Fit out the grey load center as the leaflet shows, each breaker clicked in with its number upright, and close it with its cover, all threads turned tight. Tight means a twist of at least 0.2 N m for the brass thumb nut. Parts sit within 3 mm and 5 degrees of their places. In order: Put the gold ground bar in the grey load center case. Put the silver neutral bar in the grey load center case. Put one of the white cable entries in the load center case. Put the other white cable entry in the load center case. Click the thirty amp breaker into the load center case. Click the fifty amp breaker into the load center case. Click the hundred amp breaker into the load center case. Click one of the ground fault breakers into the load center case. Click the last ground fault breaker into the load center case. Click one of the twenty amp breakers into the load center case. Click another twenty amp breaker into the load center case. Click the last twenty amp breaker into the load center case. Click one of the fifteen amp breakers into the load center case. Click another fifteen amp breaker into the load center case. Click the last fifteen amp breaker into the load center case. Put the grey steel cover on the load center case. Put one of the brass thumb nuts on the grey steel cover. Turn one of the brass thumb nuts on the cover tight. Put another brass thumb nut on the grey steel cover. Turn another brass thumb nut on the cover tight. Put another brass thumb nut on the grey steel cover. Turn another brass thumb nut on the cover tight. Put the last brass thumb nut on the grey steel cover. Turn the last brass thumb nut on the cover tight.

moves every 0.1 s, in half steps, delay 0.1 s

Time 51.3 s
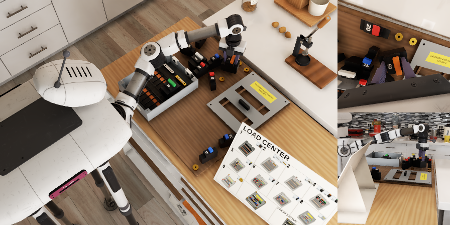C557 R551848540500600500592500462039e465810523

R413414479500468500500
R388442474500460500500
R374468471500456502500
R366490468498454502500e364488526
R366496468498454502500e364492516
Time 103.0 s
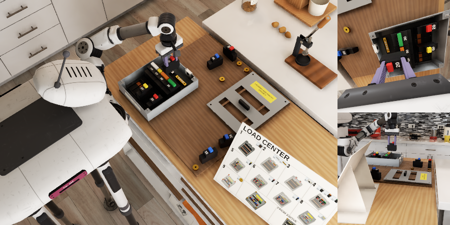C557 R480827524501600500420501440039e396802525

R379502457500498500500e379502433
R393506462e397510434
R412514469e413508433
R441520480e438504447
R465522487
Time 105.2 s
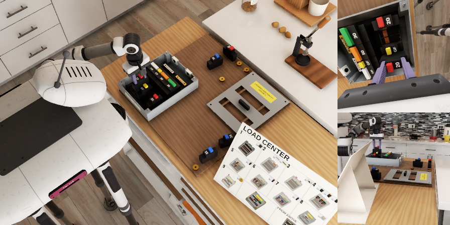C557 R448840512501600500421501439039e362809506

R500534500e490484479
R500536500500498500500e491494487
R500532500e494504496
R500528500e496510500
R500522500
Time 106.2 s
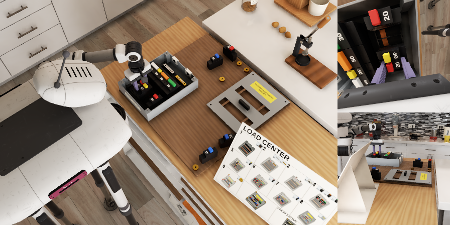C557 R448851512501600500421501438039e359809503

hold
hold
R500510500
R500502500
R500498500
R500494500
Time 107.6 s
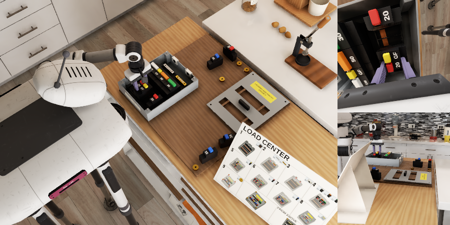C557 R448852512501600500421501438046e359810503

hold
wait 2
R498500498
R498488498e498484498
R498470500e500466500
R500454500e500450500
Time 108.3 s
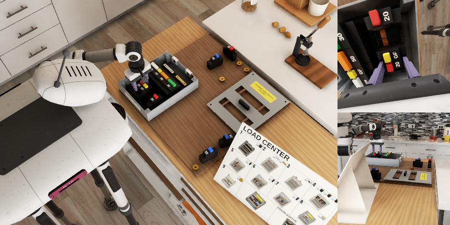C557 R448851512501600500421500438050e359809503

R500444500e502446500
R500440500e502446500
R500444500e502448500
R500450500e502450500
R500456500e500452500
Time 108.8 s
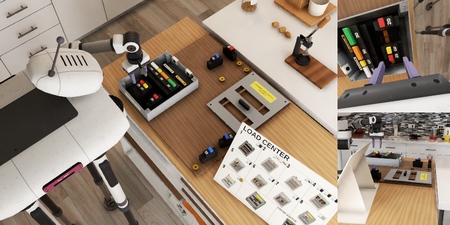C557 R448836512501600500421500438050e359796503

R500466500e500456502
R500482500e500472500
R500494500
hold
hold
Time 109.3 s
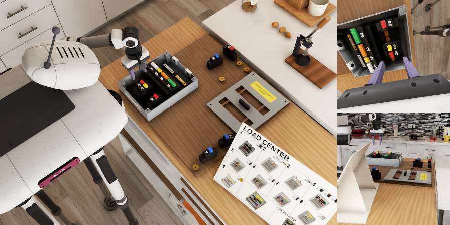C557 R448831512501600500421500438050e359787503

hold
R516488507500494500500
R537478517500486500503
R566480531500476500500
R587490543500466500500e582462554
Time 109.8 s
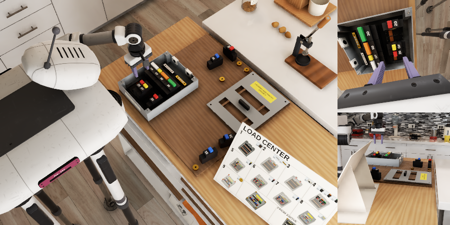C557 R453828514501600500425500433050e362784505

R606496552500460500500e605490576
R620498557500456500500e619498577
R626500560500454500500e625500570
R628500560500454500500e626506560
R626502560502454498500e625504545
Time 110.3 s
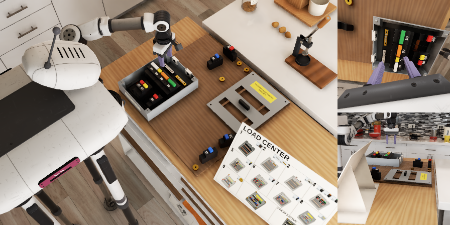C557 R478827526500600499451499413053e389780522

R628502560502454498500
R628500560502454498500
R626500562502454498500
R626500562502454498500
R626502562500454498500
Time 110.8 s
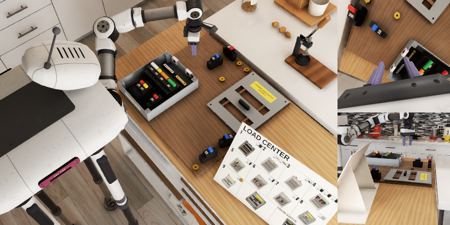C557 R513827543500600499493499400053e421779530

R626504560500454500500
R624510559502454500500
R616526555502456498500
R607546550502458498500
R579568540502460500500
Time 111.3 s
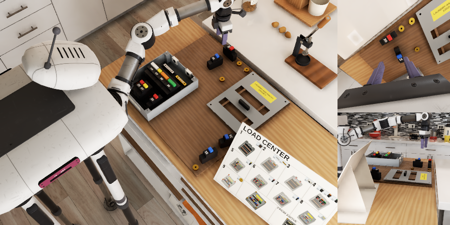C557 R543830558500600498532499405053e458785525

R552580526502462500500
R525572516502468500500
R512554507502476498500
R504532502
hold
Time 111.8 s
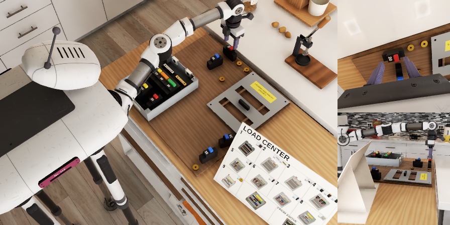C557 R553846563500600499557499418053e475796519

R500502502500500500500
hold
hold
R502514500
R502528500
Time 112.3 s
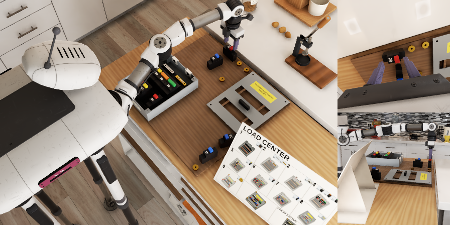C557 R553846563500600499557499418053e474797520

R502536500
R500534502
R500526502502498500500
R500516500
R500508500500500500500
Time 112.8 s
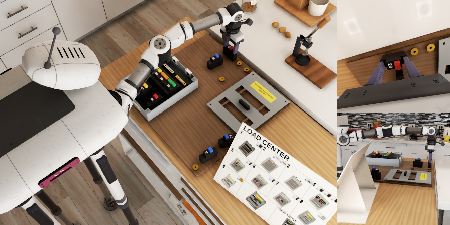C557 R553854563500600500557500418053e474800521

hold
hold
R500500498
hold
hold
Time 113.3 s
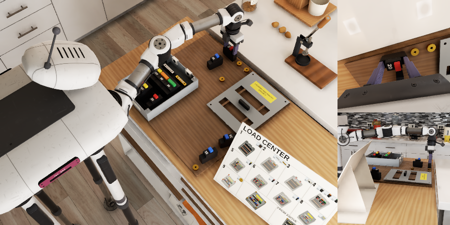C557 R553855563500600500557500418053e473800521

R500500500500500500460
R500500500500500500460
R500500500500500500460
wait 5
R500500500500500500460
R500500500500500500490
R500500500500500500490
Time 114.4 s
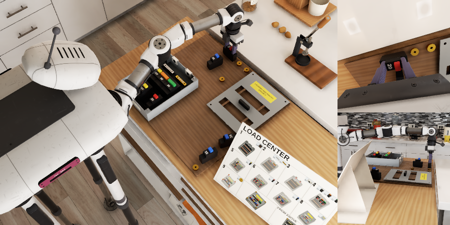C557 R553855563500600500557500418039e473800521

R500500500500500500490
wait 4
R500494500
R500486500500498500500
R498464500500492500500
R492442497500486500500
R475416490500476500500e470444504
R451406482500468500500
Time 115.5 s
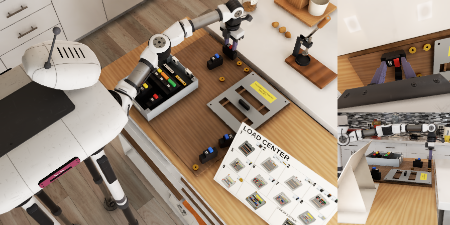C557 R553848563500600500561500421041e473797521

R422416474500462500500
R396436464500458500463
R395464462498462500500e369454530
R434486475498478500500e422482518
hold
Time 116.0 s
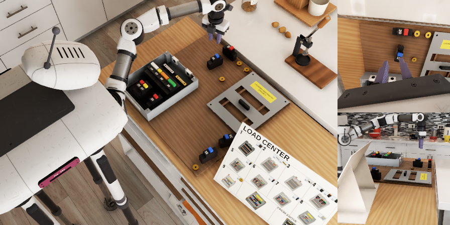C557 R531830555501600501584500446029e448780527

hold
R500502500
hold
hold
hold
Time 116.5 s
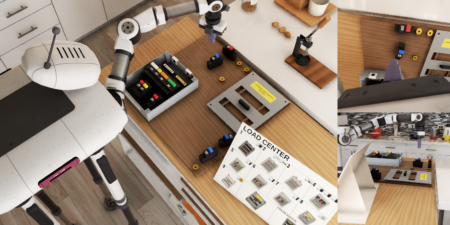C557 R530830555500600500585500447000e444780528

R514490505500504500518
R531480510500510500536
R559480520500516500500
R578494528500520500540
R586528531500524500540
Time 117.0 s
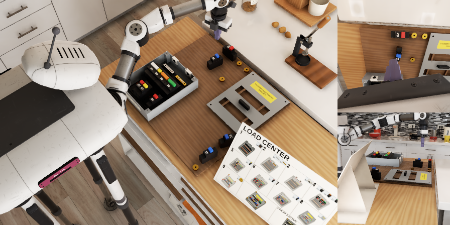C557 R538827558501600500580499440000e452781526

R580558528500526500540
R557578518502526500540
R531578510502522500530
R512564507502518500500
R504544502500514500500
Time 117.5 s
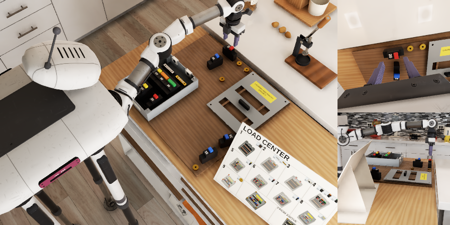C557 R553842563500600499566500425053e475794519

R502524500
hold
hold
hold
R500512502502500498500
R502526502
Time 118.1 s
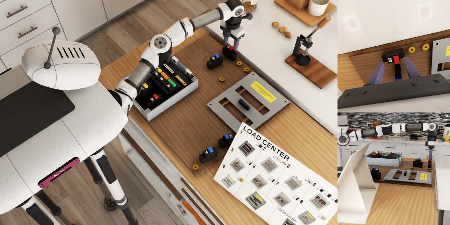C557 R553846563500600499562500422053e475796520

R500536502
R500534500
R500526500
R500516500
R500508500
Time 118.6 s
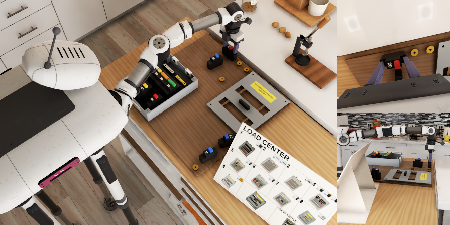C557 R553853563501600500563500422053e473799521

hold
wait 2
R500500500500502500460
R500500500500502500460
R500500500500500500460
hold
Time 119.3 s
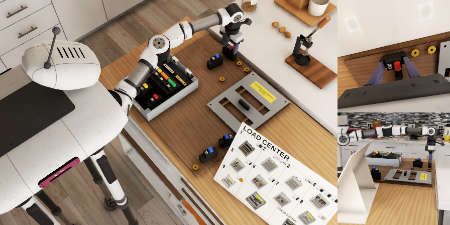C557 R553855563501600500562500421053e473800522

hold
R500500500500500500460
R500500500500500500490
R500500500500500500490
R500500500500500500490
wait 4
R500494500
R500486500
R498464498500494500500
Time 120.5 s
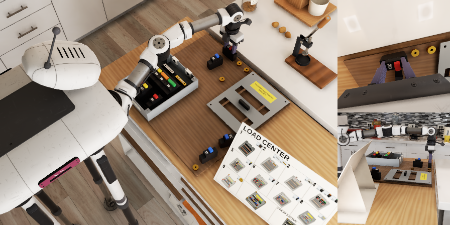C557 R553854563501600500562500422039e473800522

R492442495500486500500
R475416492500476500500
R453406484500470500500
R422414474500464500500
R396434464500460500500
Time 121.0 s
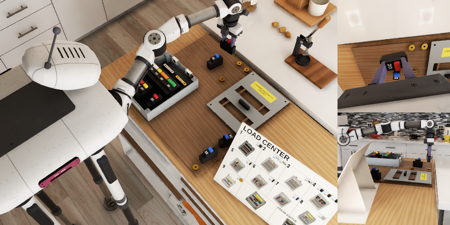C557 R550841562501600501571500430039e467791523

R379460459498458500500
R373480454498456500500e353476529
R369494452498456502500e358508527
R369500454498458502500e361506514
R369500454498458500500e364502500
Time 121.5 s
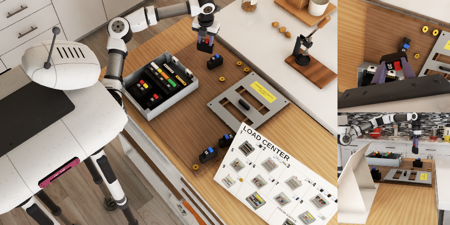C557 R519829551501600502593500462039e431781530

R369500452498458500500e366510492
R367500454498458500500e369510480
R369500456498458502500e370500466
R369500454498456502500
R369500452498456502500
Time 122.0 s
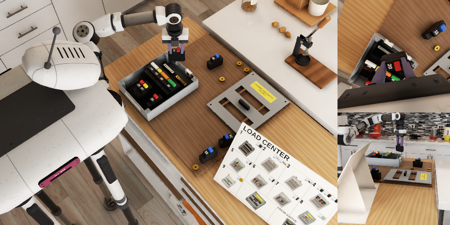C557 R486829539500600502600500498039e397782526

R367500454498458500500
R369504454498458500500
R373520454498458500500
R383540457498458502500
R412560467498460500500
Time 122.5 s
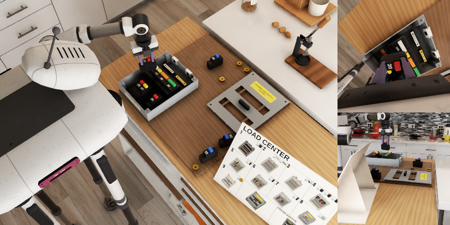C557 R454831527500600501594500535039e366781507

R443570480498464500500
R473564492500472500500e477526482
R488548497500480500500e490518495
R498526500500490500500
hold
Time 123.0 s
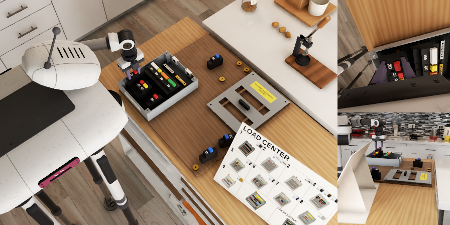C557 R440846522500600500580500560039e354787496

hold
hold
R500502500
R500506498
R500512498500500498500
R500514500
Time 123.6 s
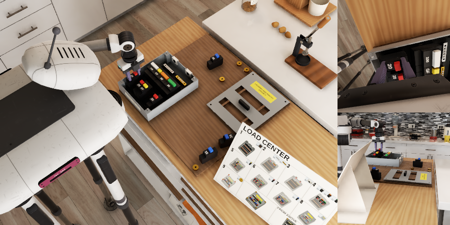C557 R440847522499600500579500561039e354787496

R500514502
R500514500
R500516500
R500516500
R500516500
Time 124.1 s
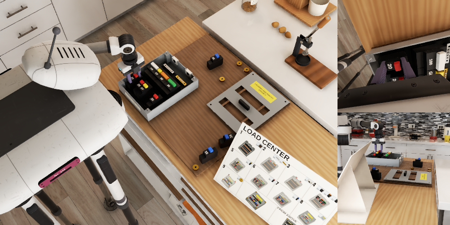C557 R440851522500600500579500561039e353789496

R500520500
R502520500
R500518500
R500510500
R500502500
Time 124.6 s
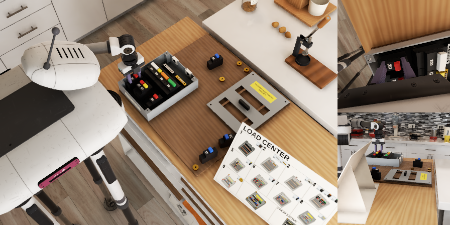C557 R440852522500600500579500561039e354789497

R500496500
R500494500
R500492500
hold
hold
R500498500
R500504500498500500511
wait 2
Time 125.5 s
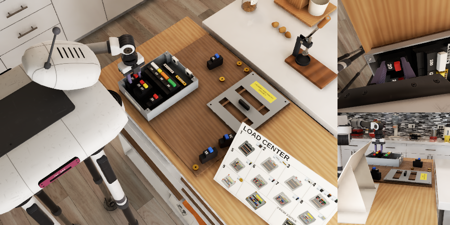C557 R440852522500600500579500561039e353789497

hold
R500502498500500500500
hold
hold
R500494500
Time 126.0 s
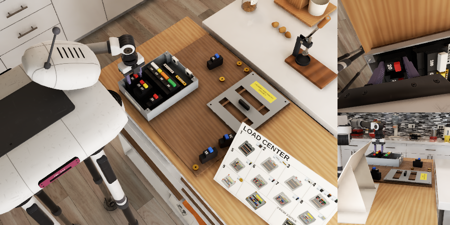C557 R440852522500600500579500561050e354789497

R500482500
R502460500
R508438503500502500503
R525414508
R547404514500504500500e544464533
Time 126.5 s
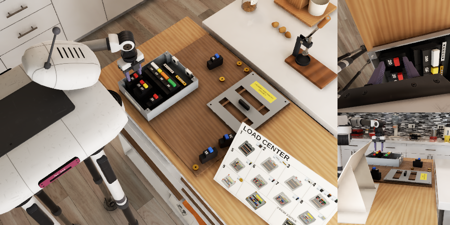C557 R441844522500600500580500561050e354786496

R577412520500506500500e569484571
R600432528500506500500e592484585
R618456533500506500500e610486590
R626476535500506500500e620502589
R630490536500506500500e622506579
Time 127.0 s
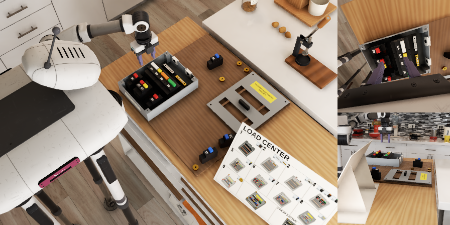C557 R461825528500600500582500557053e373779512

R630500536500506500500e626500562
R630502536500506498500e625496547
R630502536500506498500
R630500538502506498500
R630502538502506500500
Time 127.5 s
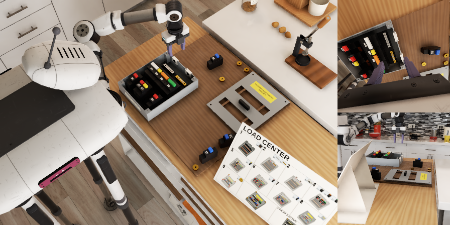C557 R493824537500600499585501552053e405780528

R630502538502506500500
R628504536502506498500
R614508533502504498500
R592512527502504498500
R563518519
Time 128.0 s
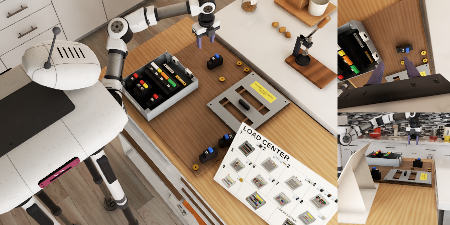C557 R522824545500600499588501548053e438781529

R539520513502502498500
R518516507
hold
hold
R500500502
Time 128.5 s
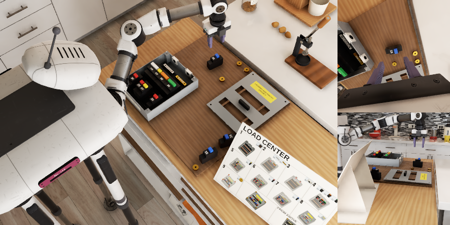C557 R534827549500600500588500547053e447784528

R502502502
R502510500e502516502
R500526500e502530502
R500544500e500542502
R500554500e500546502
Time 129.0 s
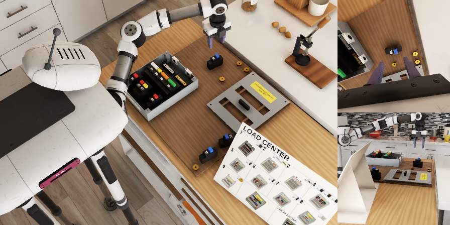C557 R534830549501600500588499547053e448787529

R500552500e500546502
R498544500e500544500
R500542500e500544500
R500540500e502544500
R500532500e504538496
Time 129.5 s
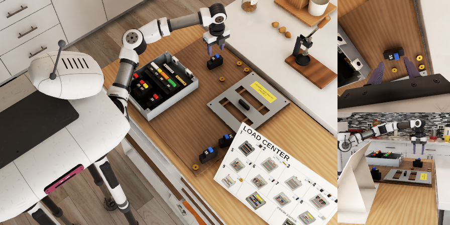C557 R534842549500600500588500547053e447798529

hold
R500502500500502500500
hold
hold
R500502500
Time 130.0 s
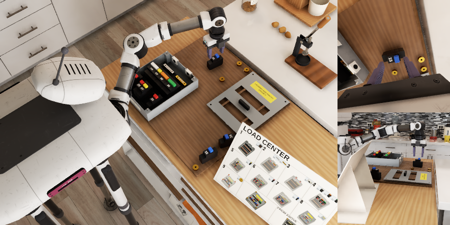C557 R534846549501600500589500546053e448803528

R500504500
R500514500500498500500
R500528502
R500536502
R500536500
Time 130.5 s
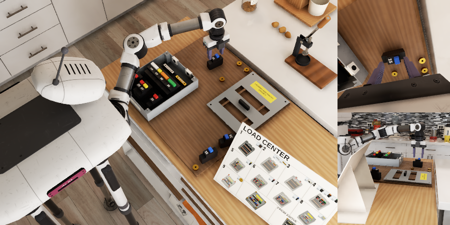C557 R534849549500600500588500547053e447804529

R500526500
R500516500
R500508500
hold
hold
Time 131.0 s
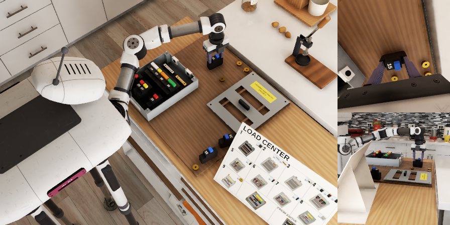C557 R534855549500600500588500547053e446807530

R500500500500500500460
R500500500500500500460
R500500500500500500460
hold
R500500500500500500460
R500500500500500500490
R500500500500500500490
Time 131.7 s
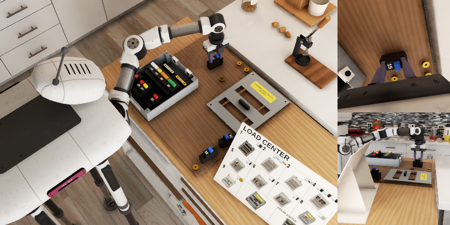C557 R534855549501600500588500547039e446807530

R500500500500500500490
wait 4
R498478500500498500500
R496454498
R487428491500496500500
R473414482500496500500
R448410470500496500500
R425418456500496500500
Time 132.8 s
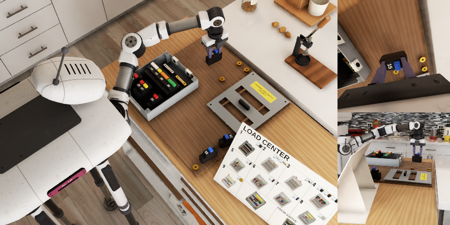C557 R533845548500600500587500549039e445801528

R406440445500494500500
R396460438498494502500
R389482435498494502500e388484494
R387492433498494502500e386492489
R387498433498494502500e385496483
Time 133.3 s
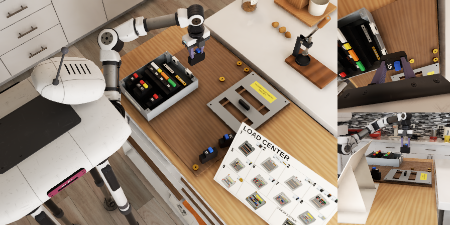C557 R512829536501600501585499552039e421791526

R387500431498494502500e391504482
R387502431498494500500e398532490
R387502433498494500500e401540487
R387500435e402532475
R389500434500496502500e397510452
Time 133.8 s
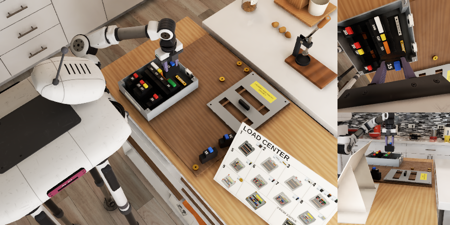C557 R483828518501600501582499557039e393795522

R402504441500494502500e406504447
R419510452498494502500
R444516468
R465520479498498500500
R485514489
